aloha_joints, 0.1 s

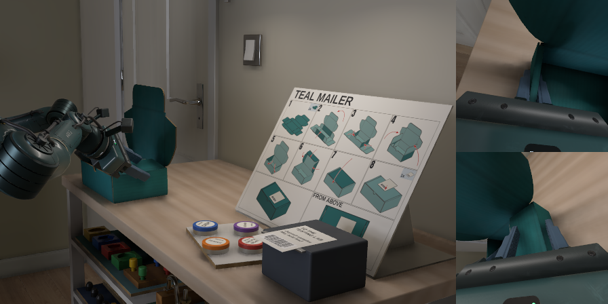R joints 40 40 -65 114 4 -55 96, 533 -98 925, 82 28 -50, -3 -85 -52, 50. L joints 33 21 -49 100 7 -80 51, 550 104 876, 66 1 -75, 1 -100 0, 9. Torso joints 431. Base. Camera 43 -1301 1204, 51 84 -18, 86 -52 1
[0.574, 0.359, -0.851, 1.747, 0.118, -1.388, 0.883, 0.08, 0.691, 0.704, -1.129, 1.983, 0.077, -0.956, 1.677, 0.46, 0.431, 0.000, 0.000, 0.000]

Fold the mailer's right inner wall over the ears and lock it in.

[0.563, 0.370, -0.855, 1.751, 0.105, -1.358, 0.886, 0.00, 0.774, 0.658, -1.197, 1.961, 0.122, -1.090, 1.582, 0.46, 0.431, 0.000, 0.000, 0.000]
